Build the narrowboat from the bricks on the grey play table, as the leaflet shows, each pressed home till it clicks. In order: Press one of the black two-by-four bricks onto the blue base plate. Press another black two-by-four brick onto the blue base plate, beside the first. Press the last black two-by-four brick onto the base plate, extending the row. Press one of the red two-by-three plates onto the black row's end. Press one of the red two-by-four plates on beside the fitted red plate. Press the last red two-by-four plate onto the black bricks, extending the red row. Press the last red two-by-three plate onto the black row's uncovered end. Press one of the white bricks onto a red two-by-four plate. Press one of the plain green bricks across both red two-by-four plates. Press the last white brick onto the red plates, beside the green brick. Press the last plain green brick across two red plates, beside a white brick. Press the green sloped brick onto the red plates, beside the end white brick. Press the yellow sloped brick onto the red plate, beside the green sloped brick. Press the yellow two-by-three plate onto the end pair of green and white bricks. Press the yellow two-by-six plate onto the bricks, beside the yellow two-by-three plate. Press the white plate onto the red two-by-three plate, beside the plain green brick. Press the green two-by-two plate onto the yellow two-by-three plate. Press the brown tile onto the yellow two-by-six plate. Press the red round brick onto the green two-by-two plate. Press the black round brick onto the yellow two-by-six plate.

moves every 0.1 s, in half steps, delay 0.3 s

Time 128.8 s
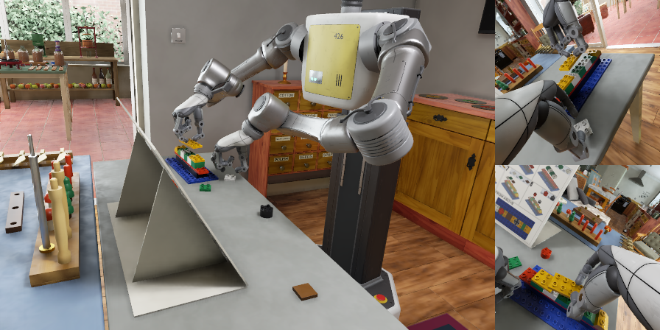C519 R461582531508599487415500448006t517535622i519566623m507548568r489547560e472557633 L494598512502599515599500489015t516472622i518427624m507453580r489457571e572545426

hold
R504502498m500499501
hold
hold
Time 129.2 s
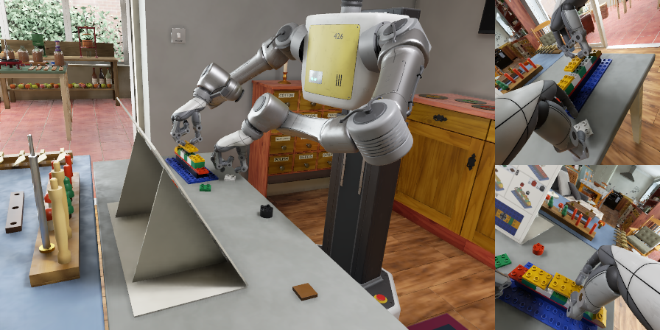C519 R460585533507599487412500453006t517535622i518566623m507549567r489547560e474559635 L494598512502599515599500489015t516472622i518427624m507453580r489457571e572545426

hold
R504508498499506501500e508498524
R506514500496512504500
R506514500
R504512498
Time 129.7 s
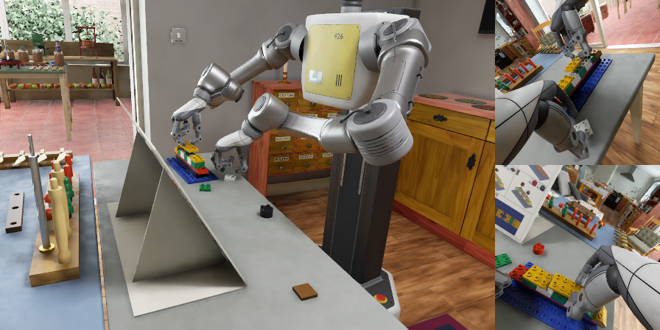C519 R460585533507599487412500453006t517535622i519566623m507548568r489547560e474559635 L494598512502599515599500489015t516472622i518427624m507453580r489457571e572545426

R503508497
R504506496
R505506497
R504506498
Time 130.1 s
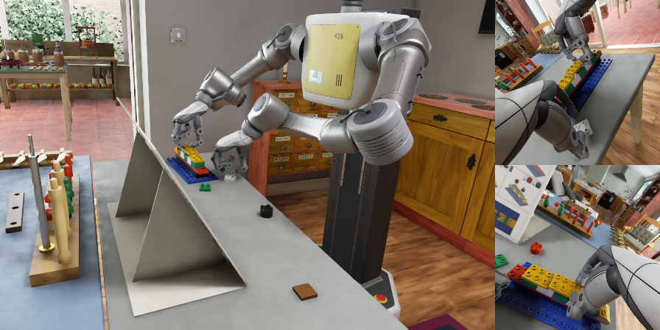C519 R460588533504599485410497457006t517535622i519566623m507548568r489547560e476561635 L494598512502599515599500489015t516472622i518427624m507453580r489457571e572545426

R503512500
R504520501t500504499i500496498
R506530500t500501500i500499500
R507538501t500500501i500500501
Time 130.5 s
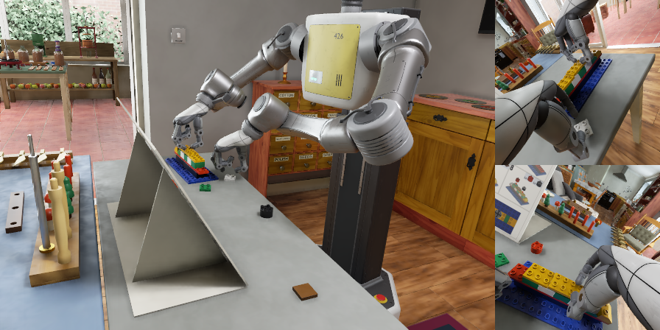C519 R460589533504599485410497457006t517535622i519566623m507548568r489547560e476562634 L494598512502599515599500489015t516472622i518427624m507453580r489457571e572545426

R507538501t500499501i500501501
R506530500t499498502i499502502m500499512r500497511
R503514500t500500502i500498501m500499511r500497510
R501498499t500501501i500497500m500500504r500499504
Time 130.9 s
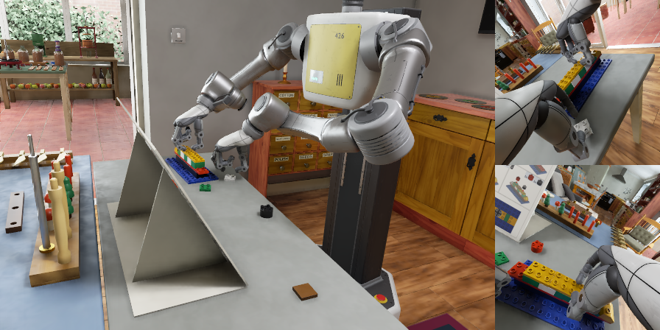C519 R460590533503599484410496457006t517536620i519568622m507548568r489547560e478563635 L494598512502599515599500489015t516472622i518427624m507453580r489457571e572545426

R501494499i500499500m500502495r500501494
R501494499t500500499i500501499m500500496r500503493
R504492498i500502499m500500498r500502495
R504490498t500499499m500500496
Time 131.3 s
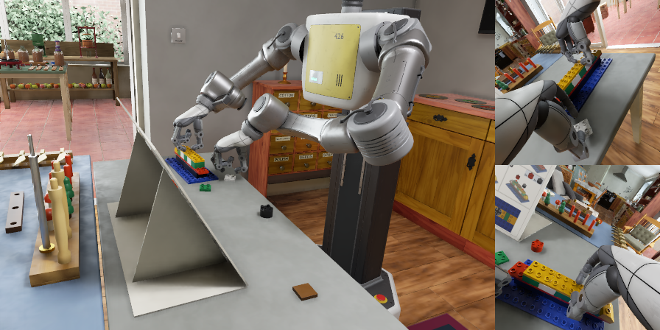C519 R460590533504599485410497457006t517535621i519567622m507547577r489544568e477563635 L494599512502599515599500489015t516472622i518427624m507453580r489457571e572545426

R504488498t500497500i500502501m500500498r500499501
R501484499t499495501i499503501m500499503r500498505e494480522
Rt499495502i499503502m500500506r500499506
R504496498m500500506r500499506
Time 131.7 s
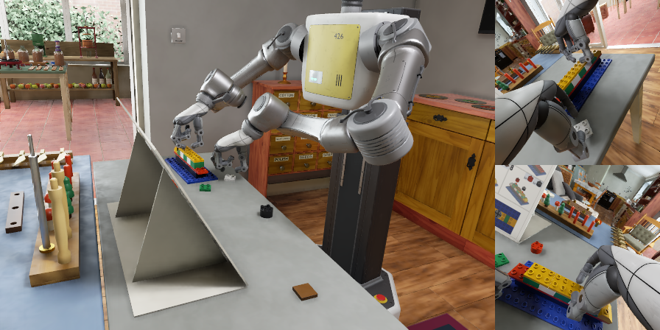C519 R460588533504599485410497457007t517535620i519569621m507548571r489546562e477562634 L494598512502599515599500489015t516472622i518427624m507453580r489457571e572545426

Rm500500505r500499504
Rr500499503
Rt500499500 L503504500
L503516500
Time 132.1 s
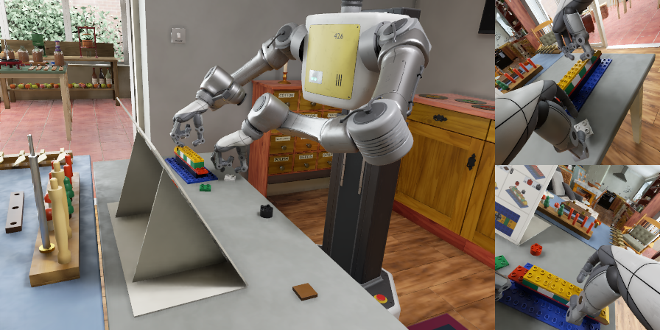C519 R460586533504599485410497457014t516530622i518572623m507547578r489544569e475561634 L494598512502599515599500489015t516472622i518427624m507453580r489457571e572545426

L504526498t500498500i500503499
L504522498t501495500i501506499
hold
L501504499t501495500i501505500
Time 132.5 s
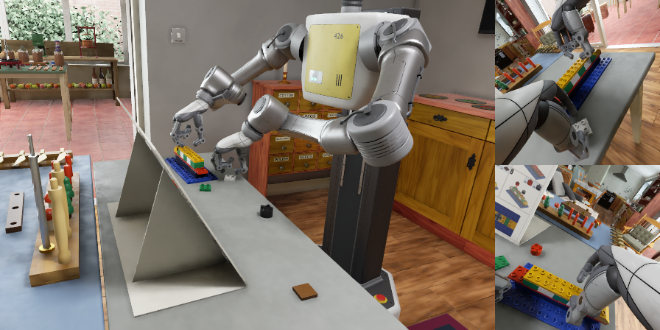C519 R460586533504599485410497457015t516529622i518572623m507547580r489544571e475561634 L494600512502599515599500489015t516471622i518427624m507453580r489457571e572546427

Lt501495500i500504500
Lt501495500i500504500
Lt500499500i500501500
Lt500495498i501505497m500500499r500500499
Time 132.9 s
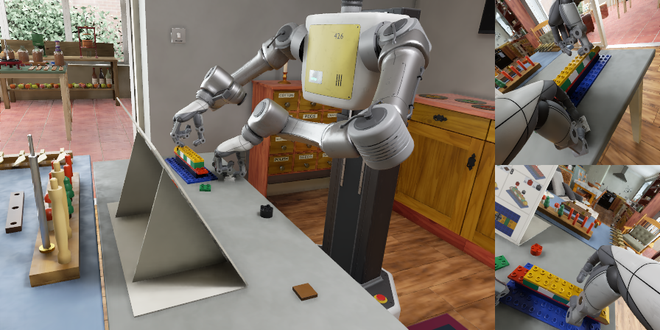C519 R460586533504599485410497457015t516529622i518572623m507547580r489544571e475561634 L494602512502599515599500489006t517466622i519433624m507453580r489457571e573548427

Lt501491496i502510495m500500497r500500497
R501500501 L503500500t501487496i502513495m500500496
R495492509501498501500 L504488498t501487496r500500497
R486486522504494501500 L503474497499500501500t501488496m500500497r500500497
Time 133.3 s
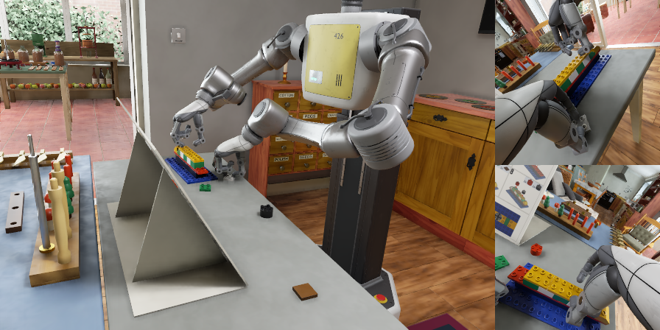C519 R460586533504599485410497457015t516529622i518572623m507547580r489544571e475561634 L494602512502599515599500489004t517464622i519434623m507453579r489457571e573548427

R469482544504490501500 L500466494494496500500t501488495m500500497r500500497
R451480567506486502500 L495468493489490501500t501489496i502511495m500500497r500500497
R443480583507482504500 L487470488485484502500t500493497i501507496m500500497r500499497e439482523
R439482587510480504500 L478472483483476501500t500494498i501507497m500500497r500499497
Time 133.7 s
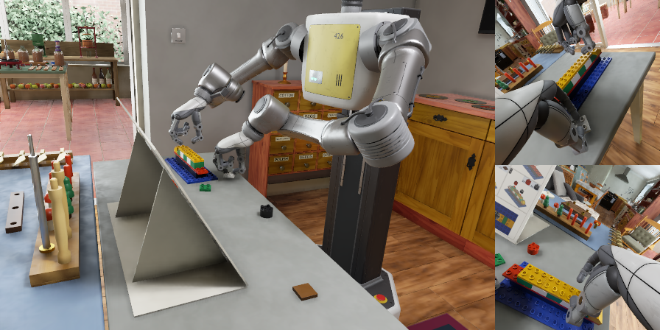C519 R458584536504599487411498455015t516529622i518572623m507547580r489544571e474558637 L494599512501599514599500490004t517464623i518434624m507453575r489457566e573546427

R436482590510480504500e522392608 L468474479486470498500t500493497i501508496m500500497r500499497
R437484589509482505500e529390600 L459474480491464498500t501491497i502509496m500499497r500499498
R441484581507482504500e530398583 L456476483497462500500t501490496i502510495
R448486574507484504500 L459480485500462503500t501489496i502511494m500499499r500498499
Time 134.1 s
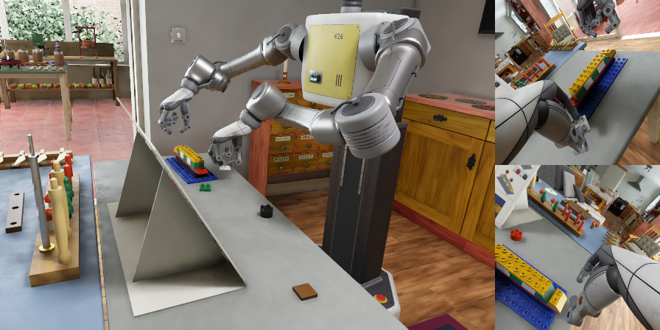C519 R445580554503600493418499443015t516529622i518572623m507547580r489544571e475543655 L490592509500600504600500504004t517464623i518434624m507453571r489456563e566543428

R462488555504488504500 L463484491506464502500t501488496i502512494m500499499
R477494535503492503500 L467490495512468505500t501489496i502511495
R491498516 L473496497515474508500t501490497i502510496
R499500504 L482504500515482508500t501491497i502509496
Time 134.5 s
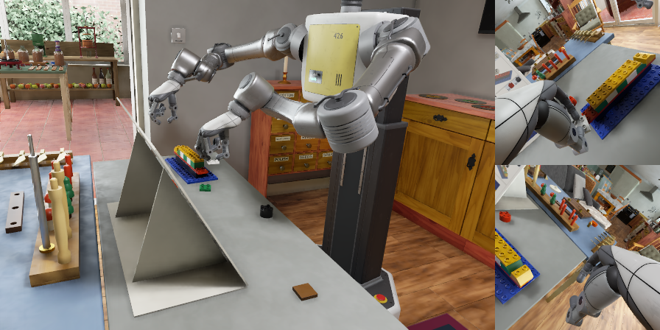C519 R432577571501600499425500433015t516529622i518572623m507547580r489544571e479524670 L481587505499600502595500530005t517464622i518434624m507452568r489454561e558542433

L489514501509488505500t500494498i501506497
L495520503504494504500t500494498
L499518501t500494498m500500501
Lt500494498
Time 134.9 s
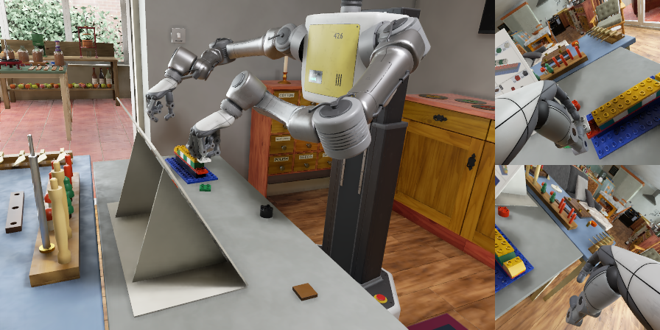C519 R430576575500600500427500431015t516529622i518572623m507547580r489544571e481518673 L475587505494599512589500546005t517464623i519434624m507452568r489453560e556546437

hold
hold
hold
hold
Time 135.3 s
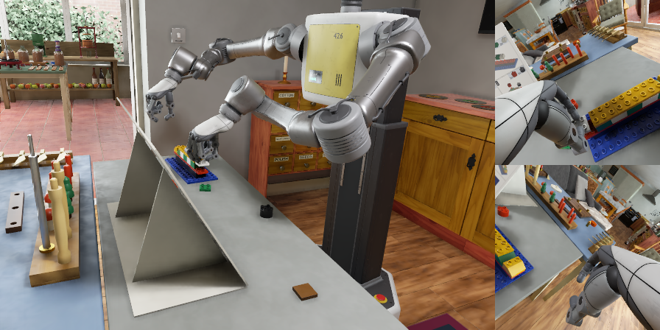C519 R430576575500600500427500432015t516529622i518572623m507547580r489544571e481518673 L474589506493599513588500547005t517464623i518434624m507452568r489453560e557549438

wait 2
L500510503504496504500e480506520
L498518509507494507500
L499520507505496507500
L500514503502498504500
L503510500
L501508499
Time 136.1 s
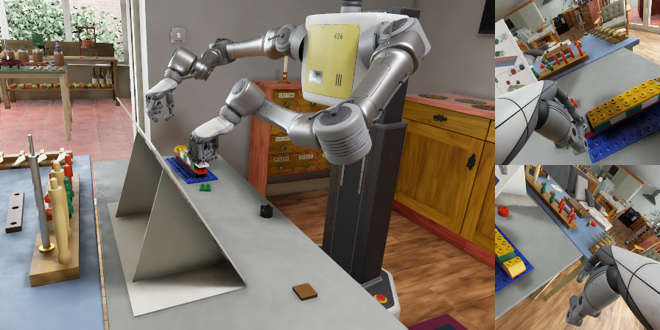C519 R430577575500600500427500432015t516529622i518572623m507547580r489544571e481519673 L474591507491598515587501549005t517464623i518434624m507452568r489453560e557550438

L501506499
L503506500
L503510500
L503516500t500496499i501505498
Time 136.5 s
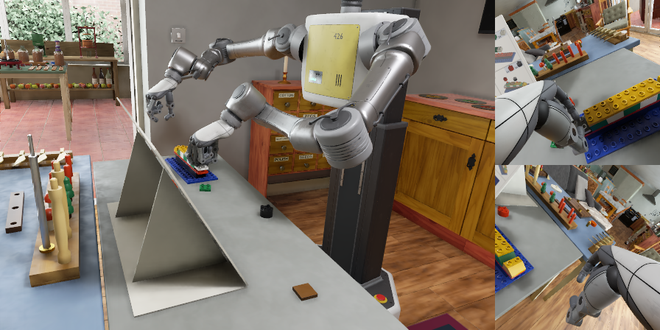C519 R430576575500600500427500432015t516529622i518572623m507547580r489544571e481519673 L473593507489598516587502550005t517464623i518434624m507452568r489453560e558552439

L506522500t500498500i500502500
L506528500t500500501i500500501
L506526500t500501500i500499500
L506522500t500502501
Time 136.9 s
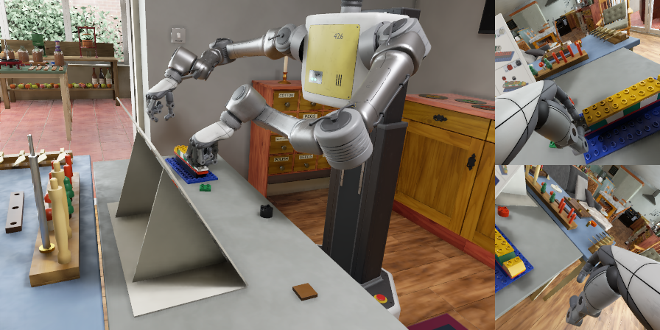C519 R430576575500600500427500432015t516529622i518572623m507547580r489544571e481519673 L473594508488598516587502550006t517465622i518434623m507452568r489453560e558553440

L504512498i500499501
L503500497t499505502i499496502
L503496497t499509501i499493501m500501504r500501503e474490514
L503496497t498510501i498492501m500500506r500503507
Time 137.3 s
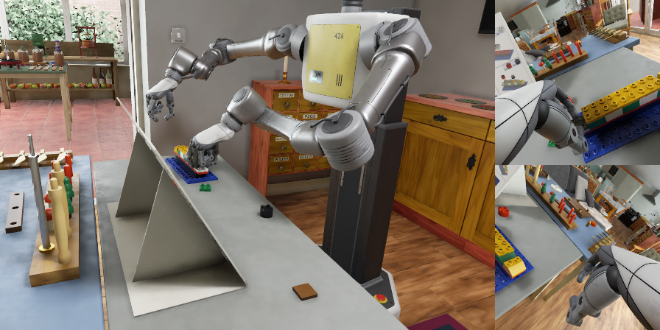C519 R430576575500600500427500432015t516529622i518572623m507547580r489544571e481519673 L474595508488598515587503550006t517464621i518433622m507452568r489453560e559554440

L501494499t499508500m500500506r500503507
L503492500t500501500i500501500m500500506r500501506
L503486500t500498500m500501505r500500504
L501484499t500497500m500501504r500500503
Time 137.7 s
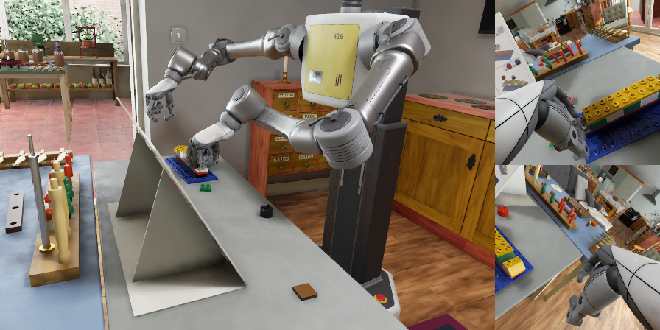C519 R430576575500600500427500432015t516529622i518572623m507547580r489544571e481519673 L473594507489598516587502550016t516472622i517426624m507452572r489455564e558553439

L501488499m500500502
hold
Lm500500501
hold
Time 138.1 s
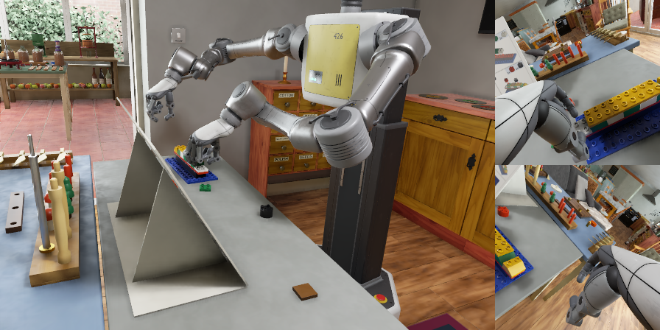C519 R430576575500600500427500432015t516529622i518572623m507547580r489544571e481519673 L473591508489598516587502550016t516473623i517427624m507453579r489456570e558552439

hold
L503492497
L504482493500504500500
L506486484499512499500
L507496474499520499500
L511506464499528499500
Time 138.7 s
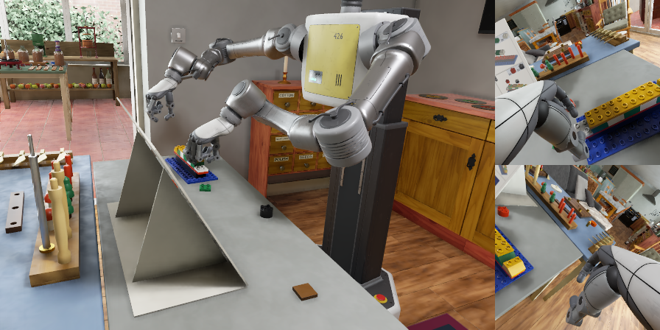C519 R430576575500600500427500432015t516529622i518572623m507547580r489544571e481519673 L473590507489598516587502550015t516472622i517427624m507453580r489457571e557551439

L513512455499532499500
L513520453497534497500e517464469
L511524454497534497500
L510526461499530499500
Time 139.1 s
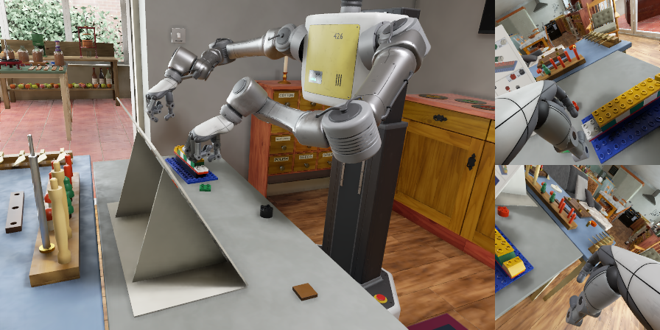C519 R430576575500600500427500432015t516529622i518572623m507547580r489544571e481519673 L475589503492598516593502538015t516472622i517427624m507453580r489457571e562547433

L510528471500524500500
L507530480500514500500
L505528488501506499500
L504518496500502500500
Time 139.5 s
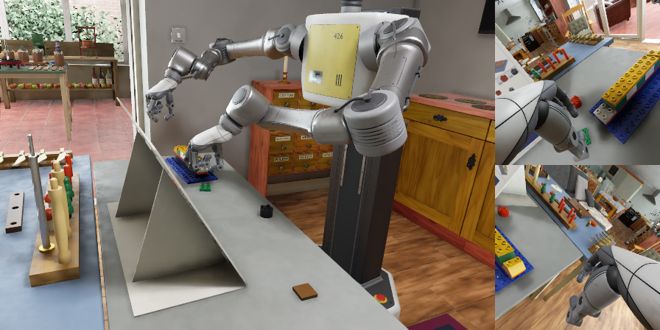C519 R430576575500600500427500432015t516529622i518572623m507547580r489544571e481519673 L477593494497599515599500515015t516472622i517427624m507453580r489457571e570540425

hold
L503502500500500500500
hold
hold
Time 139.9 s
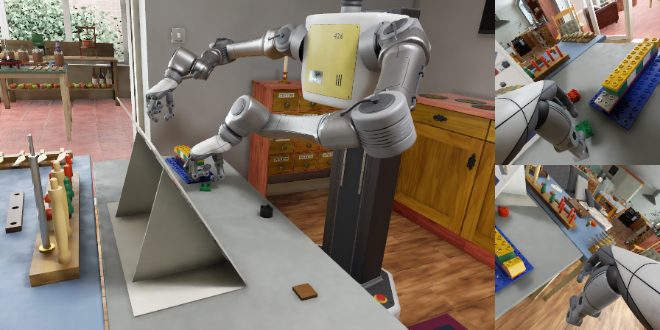C519 R430576575500600500427500432015t516529622i518572623m507547580r489544571e481518673 L478598491499599515600500508015t516472622i517427624m507453580r489457571e572541424

L501516501
L501528501t500498500i500502500
L503526500t501495500i501506500
L501512499t501495500
Lt501494500i501506500
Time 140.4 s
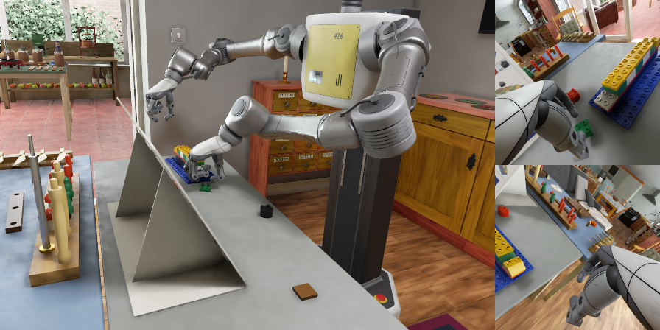C519 R430576575500600500427500432015t516529622i518572623m507547580r489544571e481518673 L478599491499599515600500508015t516472622i517427624m507453580r489457571e572542424

Lt501494500i501506500
Lt500497499i500503499
Lt501493497i501508496m500500498r500500498
Lt501492497m500500497r500500497
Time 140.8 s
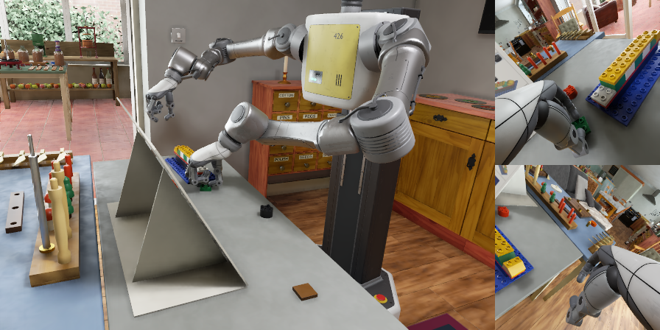C519 R430576575500600500427500432015t516529622i518572623m507547580r489544571e481518673 L477602491499599515600500508008t517467623i518432624m507453580r489457571e573544425

Lt501493498m500500496r500500497
L501500499t501492498i501507497m500500497r500500497
L501486499t501492498m500500497r500500497
L503470500t501491497i502509496m500500497r500499497
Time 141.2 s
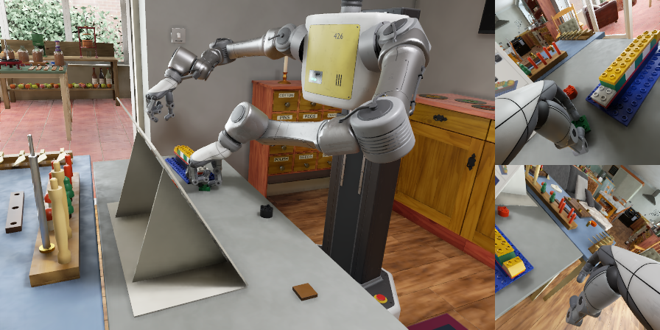C519 R430576575500600500427500432015t516529622i518572623m507547580r489544571e481519673 L477602491499599515600500508005t517465622i518434624m507453578r489456569e573544425

L500452508500496500500t501490497m500500497e462474506
L496444520500490500500t501489497i502510496m500500497r500499498e451476513
L489442536500482500500t501489496i502511495m500499497r500499498e434486529
L485448550500476500500t501489496r500499498e419498546
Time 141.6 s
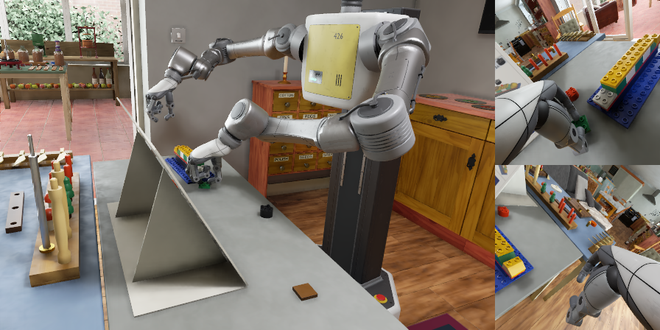C519 R430576575500600500427500432015t516529622i518572623m507547580r489544571e481518673 L477599491499599515600500508005t517465623i518434624m507453574r489456565e572542424

L481458563500468500500t501488495i502512494m500499498r500499498e406510564
L480470568500466500500t501488495i502513494m500499498r500499498e401518578
L481482566500468500500t501488495e406516582
R503500497 L485492556500472500500t501488495m500500499
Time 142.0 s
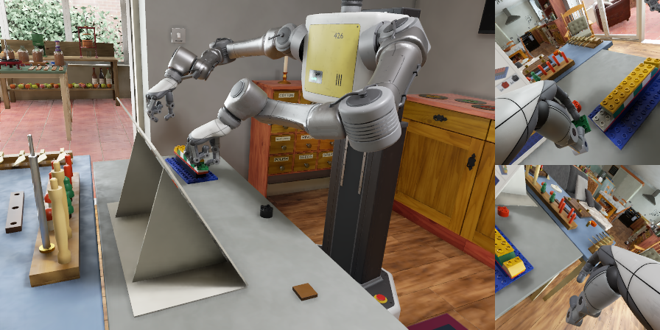C519 R430576575500600500427500432015t516529622i518572623m507547580r489544571e481518673 L475588498497599515598500520005t517465623i519434624m507452570r489455563e564539427

L490502539499480501500t501488496m500500499r500500499
L494508522499488501500
L499510510
L501508501500498500500
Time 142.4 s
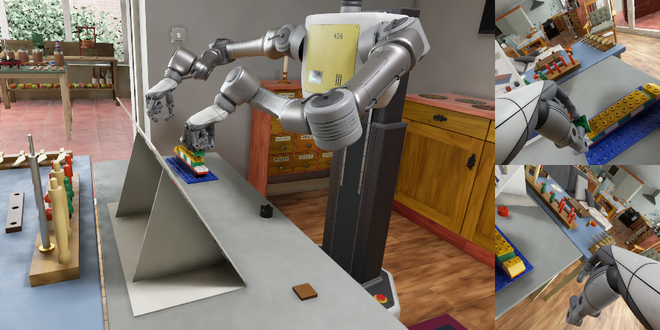C519 R430576575500600500427500432015t516529622i518572623m507547580r489544571e481519673 L470583512494599514591499542005t517464622i519434624m507451568r489454561e550543439

hold
hold
hold
L504506498499494499500
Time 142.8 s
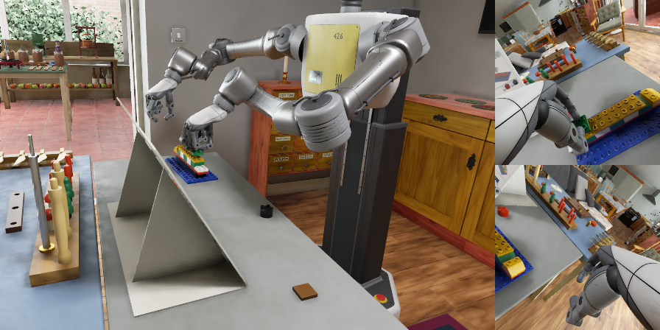C519 R430576575500600500427500432015t516529622i518572623m507547580r489544571e480519673 L469584515493599513588500547005t517465623i519434624m507451568r489454560e547545443

L507510498499488499500
L506512500
L504510498
L503510497
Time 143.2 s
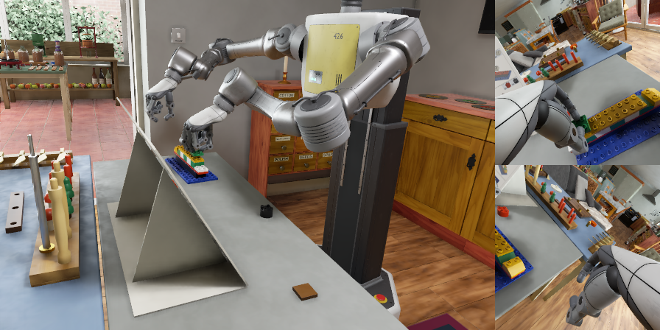C519 R430576575500600500427500432015t516529622i518572623m507547580r489544571e481519673 L469585515493599512587500549005t517465623i519434624m507451568r489454560e547545444

L503508497
L503510500
L504516501t501491497i501510496
L504524501t500497499i500503499
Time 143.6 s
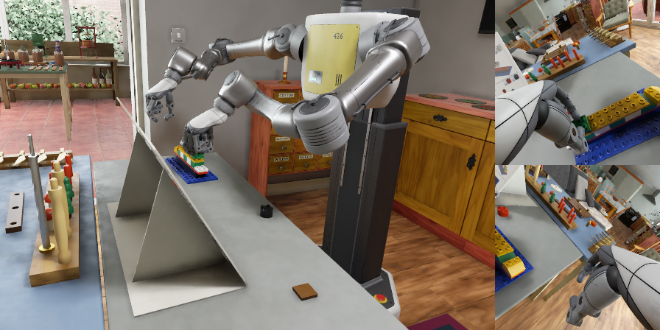C519 R430576575500600500427500432015t516529622i518572623m507547580r489544571e481519673 L470587515493599512586500552005t517465623i519434624m507451568r489454560e547547445

L506530500t500501500i501500500
L506524500i500499500
Lt500501501i500499501
L503510500t500502501i500498501
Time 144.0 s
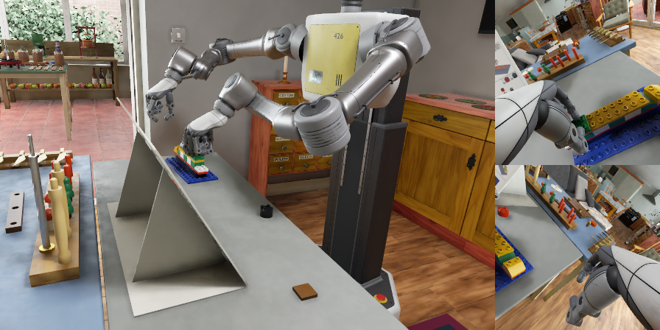C519 R430576575500600500427500432015t516529622i518572623m507547580r489544571e480519673 L470588515492599512586500552006t517465622i518434623m507451568r489454560e548548445

L501498499500500497500t499505502i500495502e474488520
L501496499t498509501i499492502m500501505r500502504
L503494500t498509501i498492502m500502508r500501506
L504494498t500503500i499498500m500502508r500501507
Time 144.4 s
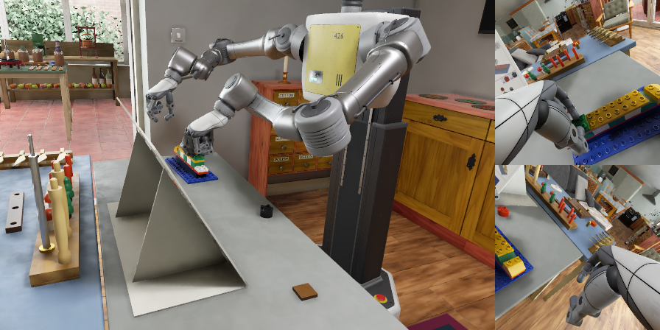C519 R430577575500600500427500432015t516529622i518572623m507547580r489544571e480519673 L470589515493599512586500552006t517465621i519433622m507451568r489454560e548548446

L504492498t500499500m500500506r500501506
L503488500i500502499m500500504r500501505
L501484499
L501488499m500500502
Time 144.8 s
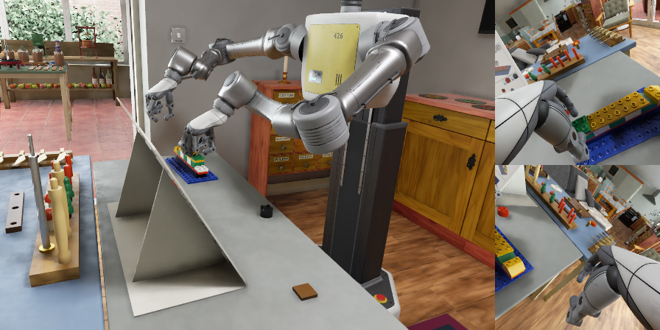C519 R430576575500600500427500432015t516529622i518572623m507547580r489544571e481519673 L470587515493599512586500552017t516473623i517426624m507454576r489455567e547547445

hold
hold
hold
L510496485t500503500i500497500
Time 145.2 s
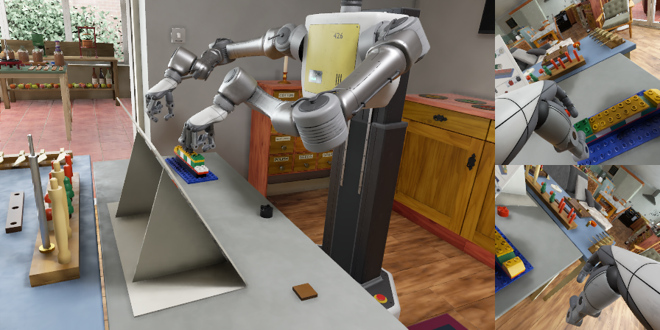C519 R430576575500600500427500432015t516529622i518572623m507547580r489544571e481519673 L470585515493599512586500552015t516472622i517427623m507453580r489456571e546546445

L518492468t499507500i499493500
L528494442500502500500t499507500i499493500e517484472
L538498421499504499500e534482456
L547500405e551478446
L551500398499502499500
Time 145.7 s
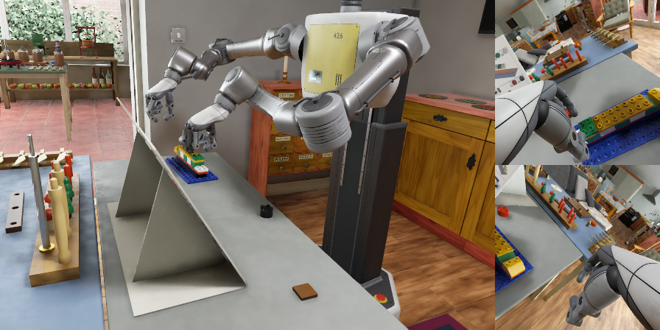C519 R430576575500600500427500432015t516529622i518572623m507547580r489544571e481519673 L471584512493599512586500552020t516475622i517424624m507453580r489456571e549545443

L551502395499504499500
L552504394499504499500
L552504394499504499500e572468455
L551504395e571462459
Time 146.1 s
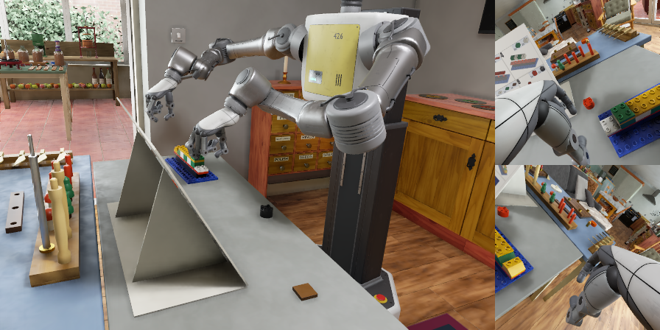C519 R430576574500600500427500432015t516529622i518572623m507547580r489544571e481518673 L480583493494599511587500550026t515479622i517419624m507453580r489456571e563541429

L551506395499504499500e573462466
L551506395497504500500e573460472
L552506394497504500500
L552508394
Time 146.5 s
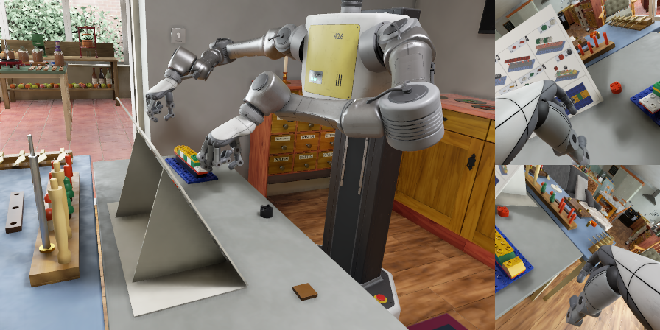C519 R430576575500600500427500432015t516529622i518572623m507547580r489544571e481519673 L490583471495599510588500547026t515479622i517419624m507453580r489456571e585534417

L551508395499502499500
L551510395499504499500
L549510394499504499500e551454494
L552510394499502499500e545456497
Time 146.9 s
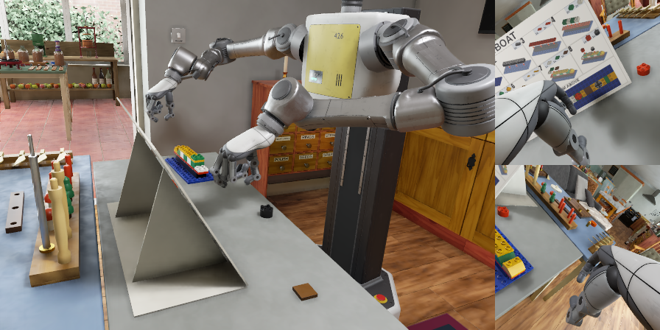C519 R430576575500600500427500432015t516529622i518572623m507547580r489544571e481519673 L500584449496600508589500545026t515479622i517419624m507453580r489456571e606525411

L551512395497502500500e543462500
L551514395497504500500e538464502
L551514395
L551516395499504499500
